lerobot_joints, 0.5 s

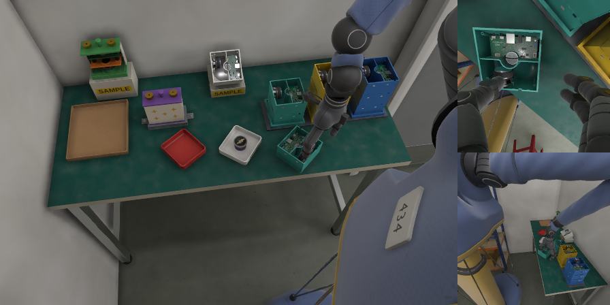R joints 59 101 -119 134 -34 -30 -140, 200 -525 63, 3 4 -100, -44 -89 -5, 99, tips 0 -62 178, 15 60 178, -15 59 178. Torso joints 891. Base. Camera 287 126 980, 15 -50 -85, -96 -27 -1
{"j1.pos": 58.6, "j2.pos": 100.7, "j3.pos": -118.8, "j4.pos": 134.4, "j5.pos": -33.7, "j6.pos": -30.5, "j7.pos": -139.6, "grip.pos": 65, "thumb_x.pos": 0.0, "thumb_y.pos": -62.1, "thumb_z.pos": 178.1, "index_x.pos": 15.2, "index_y.pos": 59.7, "index_z.pos": 178.2, "middle_x.pos": -15.2, "middle_y.pos": 59.5, "middle_z.pos": 178.4, "t1.pos": 891.2, "forward.pos": 0.0, "left.pos": 0.0, "turn_left.pos": 0.0}

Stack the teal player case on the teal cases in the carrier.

{"j1.pos": 63.4, "j2.pos": 95.2, "j3.pos": -114.1, "j4.pos": 136.7, "j5.pos": -48.8, "j6.pos": -32.8, "j7.pos": -125.3, "grip.pos": 64, "thumb_x.pos": 0.0, "thumb_y.pos": -60.9, "thumb_z.pos": 176.8, "index_x.pos": 15.2, "index_y.pos": 60.1, "index_z.pos": 178.1, "middle_x.pos": -15.2, "middle_y.pos": 59.9, "middle_z.pos": 178.4, "t1.pos": 892.8, "forward.pos": 0.0, "left.pos": -0.1, "turn_left.pos": 0.0}
